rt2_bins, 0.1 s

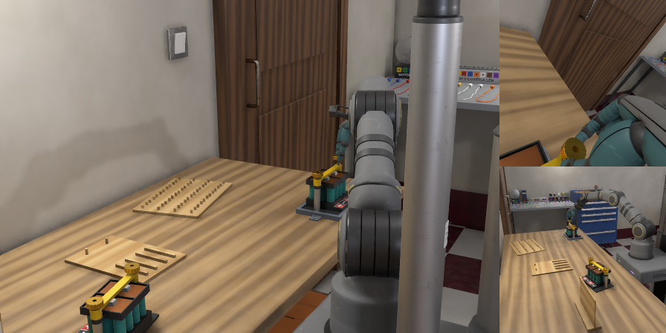R 363 -552 115, 24 13 -96, 51 -86 1, 12, tips 12 22 104, 13 56 105, 6 38 53. Base. Camera -253 848 573, 51 -81 -30, -85 -53 -3

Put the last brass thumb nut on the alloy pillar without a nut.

0 129 128 127 128 128 128 255 128 128 128 128 128 128 128 128 128 128 128 128
